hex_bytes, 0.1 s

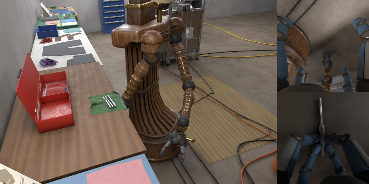R -229 1580 1252, 0 100 0, 85 0 53, 26, tips 0 -24 179, 20 1 179, 1 22 179, -21 0 179. L 235 1189 1136, -17 98 6, 41 12 -90, 195, tips 0 109 179, 110 0 179, 0 -110 179, -110 0 179. Base. Camera 1599, -2 51 86, 100 3 0

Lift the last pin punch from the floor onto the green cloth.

800800800800800800FFF8008347EF7B68067DA8037C37DE8447FA7DC800800800800800800000800800800800800800800800800800800800800800800
